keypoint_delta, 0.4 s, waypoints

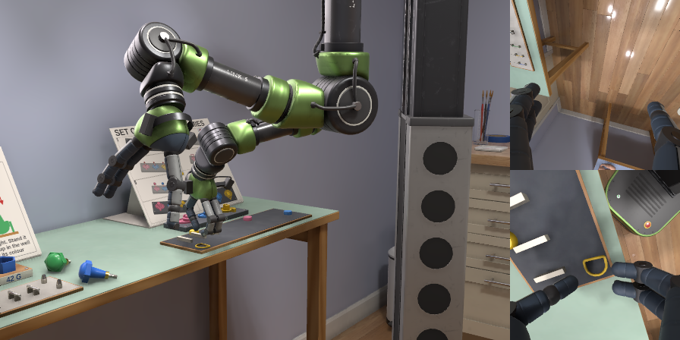R -127 402 1532, 0 100 1, 60 1 -80, 36, tips 0 -27 129, 12 26 131, -12 26 131. L -176 207 969, -33 93 -13, 79 20 -58, 126, tips 0 75 145, 12 -74 147, -12 -74 147. Base. Camera 1264, 0 16 99, 100 0 0

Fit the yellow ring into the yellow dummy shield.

R500535498503500494499499502t500500500i500500500m500501500 L500500500500500500500500500 B500500500
